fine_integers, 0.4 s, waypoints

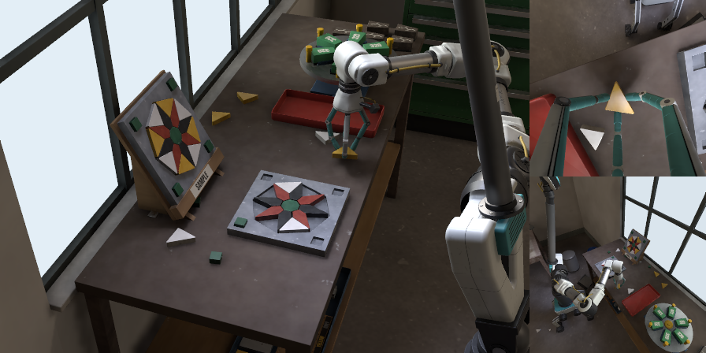R 581 -323 839, 0 0 -100, 59 80 0, 33, tips 0 -24 199, 20 11 200, -19 11 199. Base. Camera -59 1149 1974, 42 -67 -61, -85 -52 -1
58147,-32257,83910,9838,29830,-46,3309,0,-2359,19886,1999,1135,19966,-1940,1091,19925,0,0,0

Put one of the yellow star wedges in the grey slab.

58240,-27722,86077,924,31404,-33,1807,0,-1690,19769,1051,589,19652,-1018,638,19623,-1,15,-3
